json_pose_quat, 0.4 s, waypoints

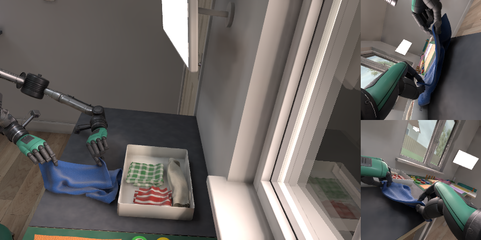R 484 -53 75, 60 -12 -79, 55 -66 52, 0, tips 15 40 123, 19 55 124, 7 45 63, -10 43 56, -22 42 51. L 639 2 58, 42 -55 -72, 26 84 -48, 0, tips 13 -39 123, 17 -53 124, 7 -45 63, -10 -43 56, -22 -42 51. Base. Camera 797 -1096 808, 9 89 -44, 99 -4 13
{"right": {"position": [0.484, -0.053, 0.075], "rotation": [0.182, 0.869, 0.373, 0.268], "gripper": 0.000, "thumb": [0.015, 0.040, 0.123], "index": [0.019, 0.055, 0.124], "middle": [0.007, 0.045, 0.063], "ring": [-0.010, 0.043, 0.056], "little": [-0.022, 0.042, 0.051]}, "left": {"position": [0.639, 0.002, 0.058], "rotation": [0.250, 0.067, 0.925, -0.277], "gripper": 0.000, "thumb": [0.013, -0.039, 0.123], "index": [0.017, -0.053, 0.124], "middle": [0.007, -0.045, 0.063], "ring": [-0.010, -0.043, 0.056], "little": [-0.022, -0.042, 0.051]}, "base": [0.000, 0.000, 0.000]}

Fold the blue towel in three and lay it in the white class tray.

{"right": {"position": [0.485, -0.058, 0.094], "rotation": [0.162, 0.870, 0.383, 0.267], "thumb": [0.017, 0.058, 0.115], "index": [0.020, 0.040, 0.117], "middle": [0.007, 0.044, 0.063]}, "left": {"position": [0.643, 0.002, 0.083], "rotation": [0.210, 0.016, 0.942, -0.260], "thumb": [0.018, -0.059, 0.115], "index": [0.020, -0.034, 0.115], "little": [-0.021, -0.041, 0.051]}}
